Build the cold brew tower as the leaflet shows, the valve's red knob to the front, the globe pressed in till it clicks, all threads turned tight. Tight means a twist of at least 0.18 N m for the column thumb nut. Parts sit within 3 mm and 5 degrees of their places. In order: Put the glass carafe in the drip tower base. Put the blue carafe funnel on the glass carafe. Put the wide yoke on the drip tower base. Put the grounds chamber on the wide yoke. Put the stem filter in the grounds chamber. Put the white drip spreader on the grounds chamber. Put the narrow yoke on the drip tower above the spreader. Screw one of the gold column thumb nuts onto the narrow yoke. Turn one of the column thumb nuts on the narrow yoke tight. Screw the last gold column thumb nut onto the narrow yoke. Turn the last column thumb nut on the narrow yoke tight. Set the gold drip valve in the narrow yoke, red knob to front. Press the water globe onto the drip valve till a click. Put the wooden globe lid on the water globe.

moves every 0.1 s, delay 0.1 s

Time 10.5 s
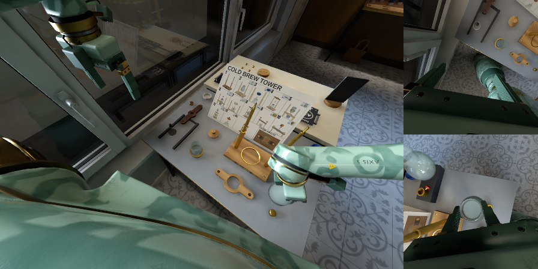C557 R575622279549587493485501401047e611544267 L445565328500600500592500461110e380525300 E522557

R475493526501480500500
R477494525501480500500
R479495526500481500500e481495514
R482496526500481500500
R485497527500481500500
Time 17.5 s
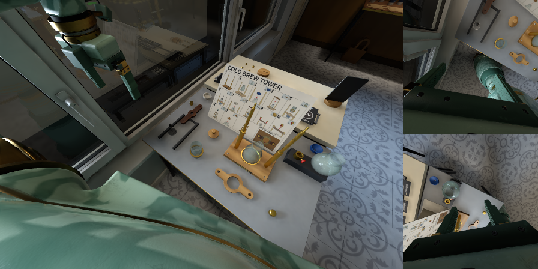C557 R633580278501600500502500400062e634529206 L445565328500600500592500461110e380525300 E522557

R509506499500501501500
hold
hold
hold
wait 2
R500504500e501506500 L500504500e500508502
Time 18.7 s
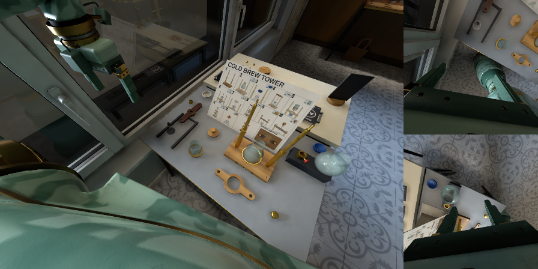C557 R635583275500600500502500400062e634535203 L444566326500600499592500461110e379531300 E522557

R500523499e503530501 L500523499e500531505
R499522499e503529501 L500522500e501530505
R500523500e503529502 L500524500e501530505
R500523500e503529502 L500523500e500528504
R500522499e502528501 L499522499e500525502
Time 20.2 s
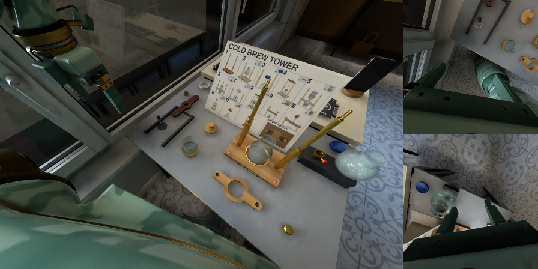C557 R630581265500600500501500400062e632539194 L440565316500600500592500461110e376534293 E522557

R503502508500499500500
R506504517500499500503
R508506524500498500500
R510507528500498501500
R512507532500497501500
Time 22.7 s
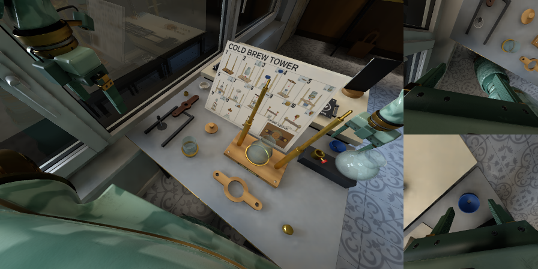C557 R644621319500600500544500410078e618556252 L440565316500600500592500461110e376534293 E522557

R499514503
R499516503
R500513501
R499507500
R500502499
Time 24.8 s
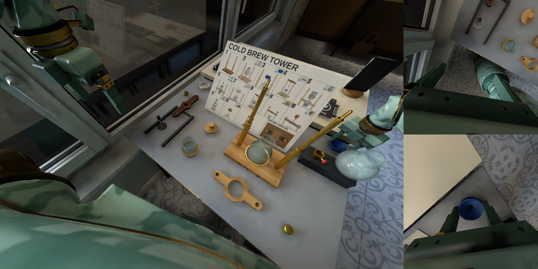C557 R643628320500600501544501410053e615559254 L440565316500600500592500461110e376534293 E522557

hold
hold
R500489500
R499478500500499500500
R498469499500497500500
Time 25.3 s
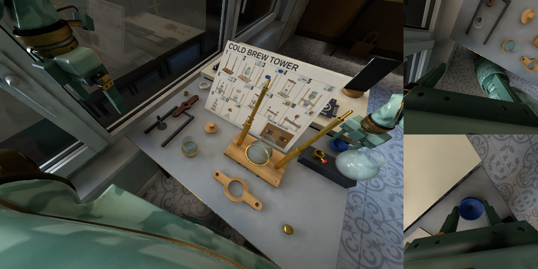C557 R643623320500600501544501410053e617557253 L440565316500600500592500461110e376534293 E522557

R498465499500496500500
R497460499500495500500
R496455498500494500500
R495450498500493500500e507478494
R494447498500492500500
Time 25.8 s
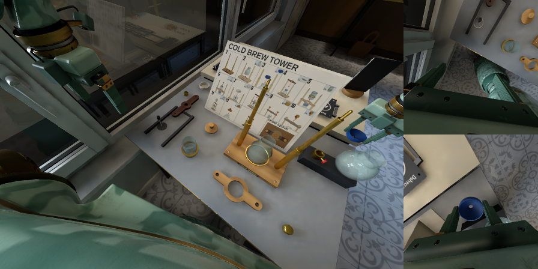C557 R641601320501600501553501415053e622546249 L440565316500600500592500461110e376534293 E522557

R493446499500491500500
R491446499499491500500e499454498
R486448498499490500500e496443497
R480450497500490500500e492439495
R473455496500490500500e489446494 Le501500500
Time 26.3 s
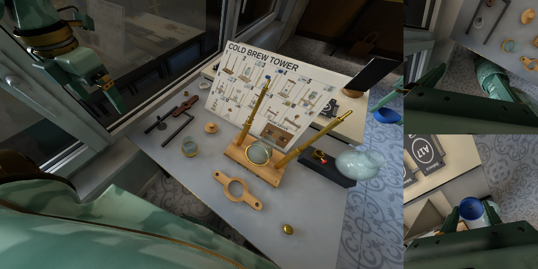C557 R635574319502600502567500426053e621522246 L440565316500600500592500461110e376534293 E522557

R466458497500489501500e484449495
R460465497500488501500e485459494
R455469497500488500500e488471495
R450475496500489500500e490479497
R448481496500489501500
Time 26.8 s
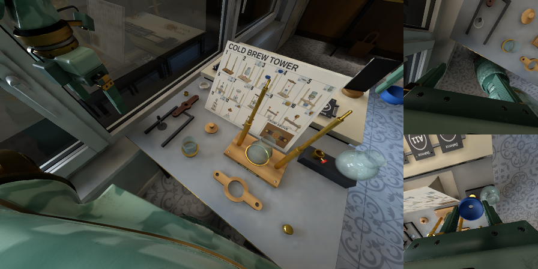C557 R613556317502600502581500442053e615503243 L440565316500600500592500461110e376534293 E522557

R447486497500489501500
R446489498500489501500
R445491498500489501500
R444494497500489500500
R444498496500488500500
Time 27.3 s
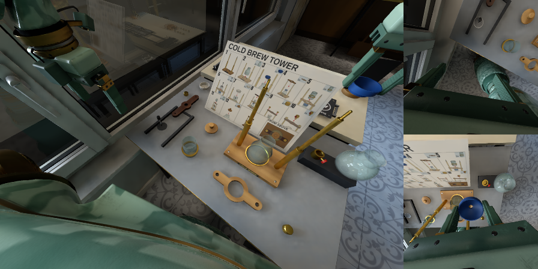C557 R584551315502600502591499459053e609497246 L440565316500600500592500461110e376534293 E522557

R445502496500488501500
R447510495500487501500
R451518495500486501500
R462530494499486501500
R475540494499486501500e498515515
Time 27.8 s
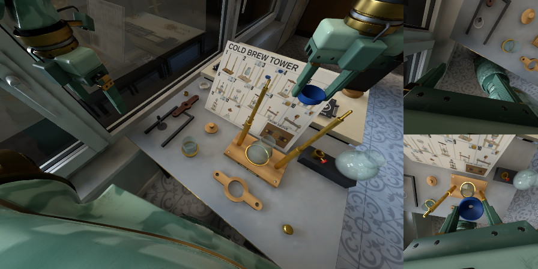C557 R559558313501600502598499482053e603498255 L440565316500600500592500461110e376534293 E522557

R488545495500488501500
R496545495500490501500
R500541495500493501500
R501536496500494501500
R501531497500495500500
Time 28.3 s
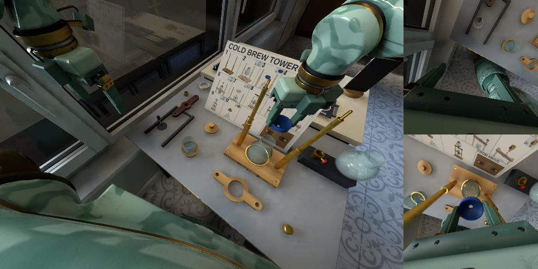C557 R556581311500600501600500499053e605508260 L440565316500600500592500461110e376534293 E522557

R500527497500496500500
R500522498
R500518498500499500500
R500511499
hold
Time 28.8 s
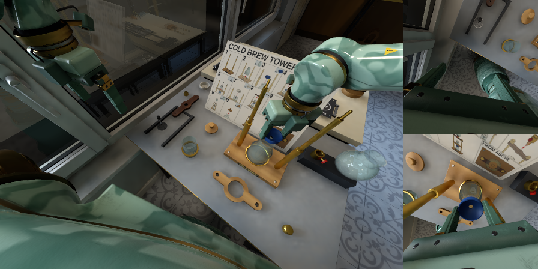C557 R556592310500600501600500503053e606514262 L440565316500600500592500461110e376534293 E522557

hold
hold
R500500499
R500502499
R500504499
R500505499
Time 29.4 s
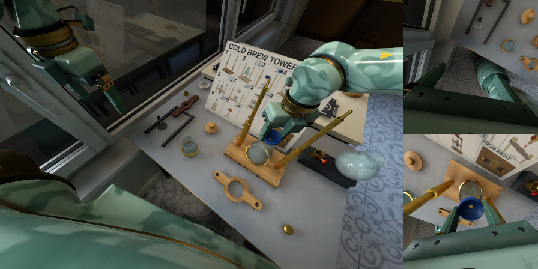C557 R556593310500600501600500503053e606515263 L440565316500600500592500461110e376534293 E522557

R500505499
R500504500
R500504500
R500505500
R500505499
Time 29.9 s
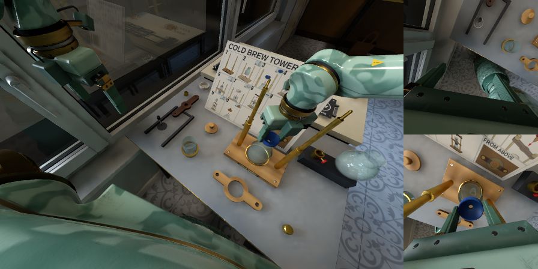C557 R556596310500600501600500503053e606516263 L440565316500600500592500461110e376534293 E522557

R500499499
hold
hold
hold
hold
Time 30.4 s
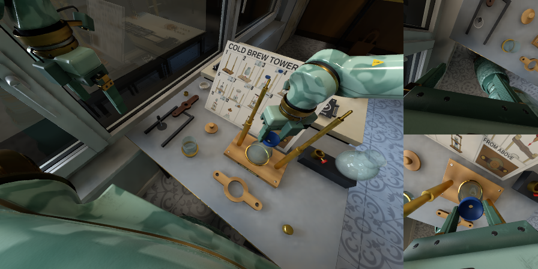C557 R556596310500600501600500503053e606516263 L440565316500600500592500461110e376534293 E522557

R500500500
hold
R500500500
hold
R499501500
R498501499
R499501498
R500501498
R502500499
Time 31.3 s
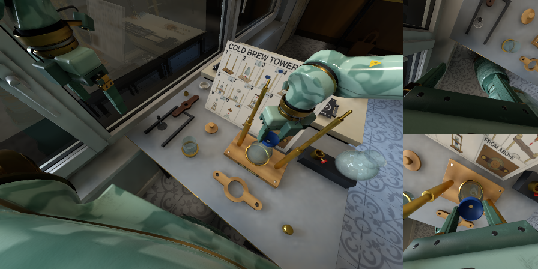C557 R556596310500600501600500503053e606516263 L440565316500600500592500461110e376534293 E522557

hold
R501500501
R500500502
R498500501
R498500499
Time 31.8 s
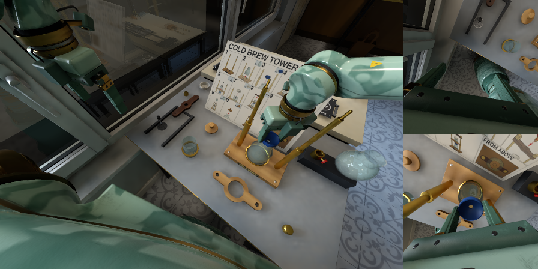C557 R556596310500600501600500503053e606517264 L440565316500600500592500461110e376534293 E522557

R500499498
hold
hold
hold
R500501499
R500502499
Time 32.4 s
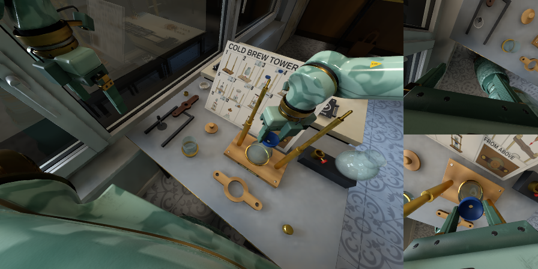C557 R556596310500600501600500503053e606517263 L440565316500600500592500461110e376534293 E522557

R500504500
R500504500
R500503500
R500499499
hold
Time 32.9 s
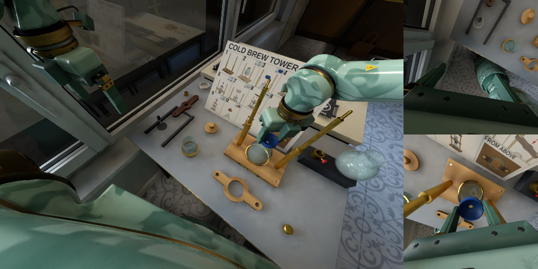C557 R556598310500600501600500503053e606517264 L440565316500600500592500461110e376534293 E522557

hold
R500500500
hold
hold
R500500500500500500516
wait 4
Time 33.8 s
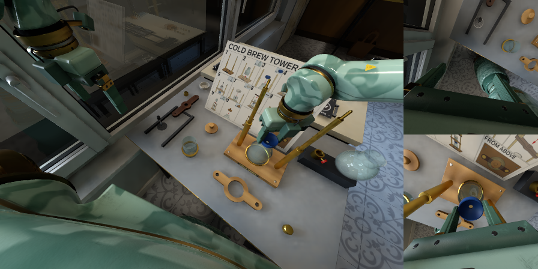C557 R556598310500600501600500503053e606517264 L440565316500600500592500461110e376534293 E522557

hold
R500499499
hold
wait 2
R500489500
R500478500
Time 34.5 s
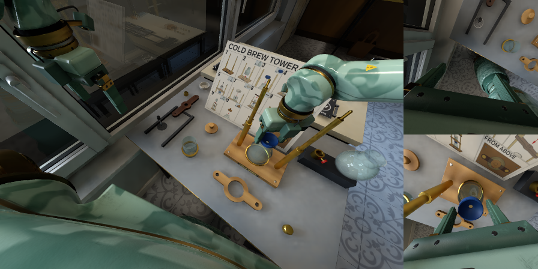C557 R556596310500600501600500503069e606516263 L440565316500600500592500461110e376534293 E522557

R500471499501501500500
R499466498501503500503
R499461497500505500500
R498456496499507500508
R497451495499509500500
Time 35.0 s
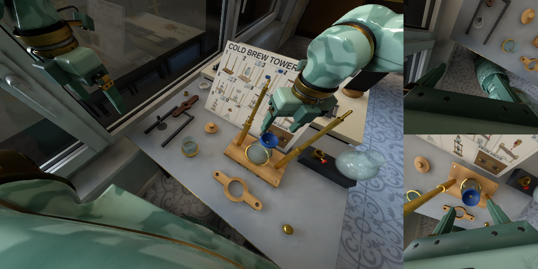C557 R555577309500600501600500496080e606506258 L440565316500600500592500461110e376534293 E522557

R496448494499511500508
R495447492499512500500
R495448490499513500511
R493452486500515499500
R491458482500517499509
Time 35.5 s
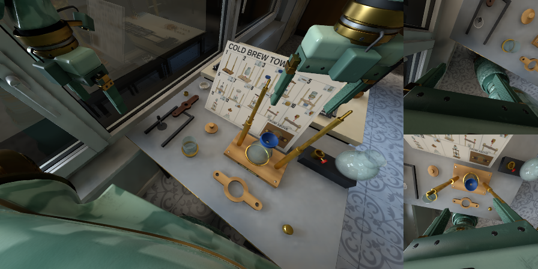C557 R552549304500600501596500473099e602493250 L440565316500600500592500461110e376534293 E522557

R490471479499517500500
R490486479499517500500e498489489
R490503481499517500500e500496494
R489517482500518500500e503502499
R489529484500518500500
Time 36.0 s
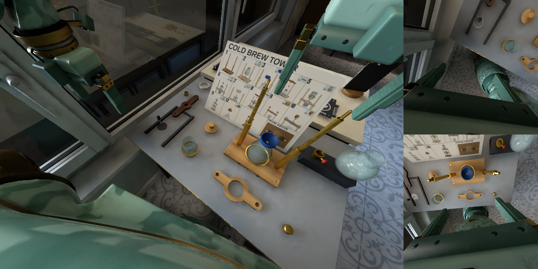C557 R547545293501600500582500443108e602489246 L440565316500600500592500461110e376534293 E522557

R489535485500519500500
R490540487500519500500
R490544488500518501500
R489547488500518501500
R489549488500519500500
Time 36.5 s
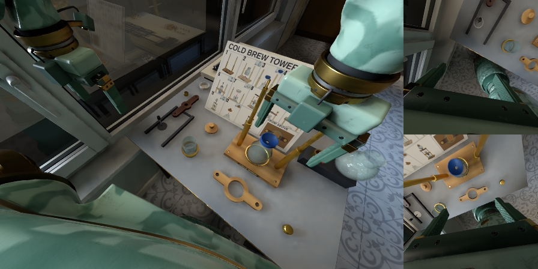C557 R541568287500600500558500419108e603497253 L440565316500600500592500461110e376534293 E522557

R490550489500519500500e493518521
R490551489500518500500
R490550490500517500500
R491549490501517500500
R492547491501516500500
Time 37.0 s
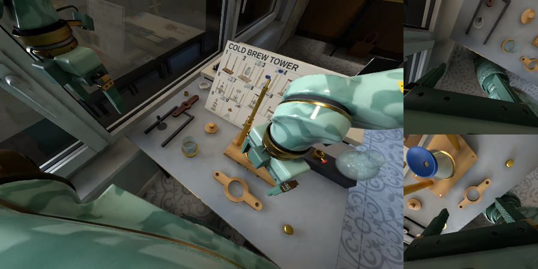C557 R536595281501600499528499404108e599509266 L440565316500600500592500461110e376534293 E522557

R492542492501514501500
R493537493500512501500
R495533494500510500500
R496528495501508500500
R497524496501506500500
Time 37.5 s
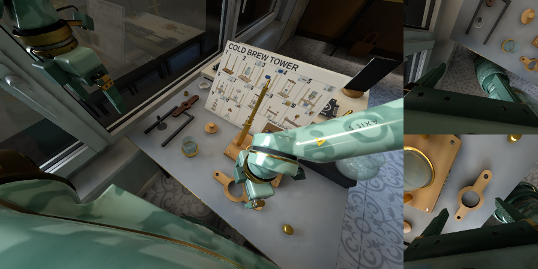C557 R533615278500600500507500400108e595523274 L440565316500600500592500461110e376534293 E522557

R498521497500504500500
R498517498500503500500
R499509499
hold
hold
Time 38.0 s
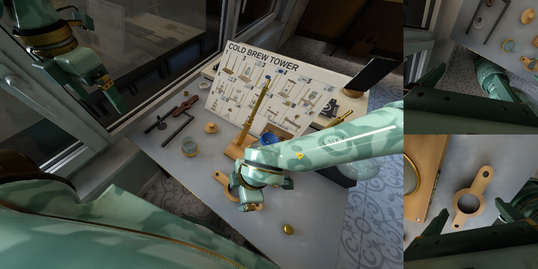C557 R532623277500600500503500400108e593530276 L440565316500600500592500461110e376534293 E522557

R499507502501500500500
R499515505
R499518504
R500515501
R500508499
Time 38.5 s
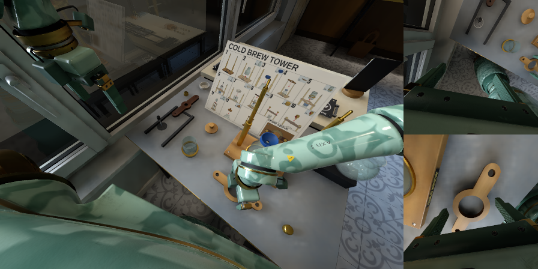C557 R531629279500600500503500400108e592535277 L440565316500600500592500461110e376534293 E522557

R500502500501500500500
hold
R500499499500500500460
R500499499500500500460
R500500500500500500460
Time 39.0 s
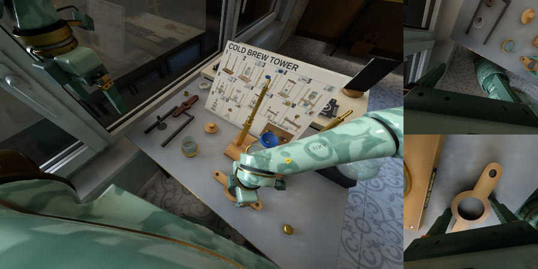C557 R531630279500600501503501400083e592535277 L440565316500600500592500461110e376534293 E522557

R500500500500500500490
R500500500500500500490
R500500500500500500490
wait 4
R500489500
R501478501
R502470502
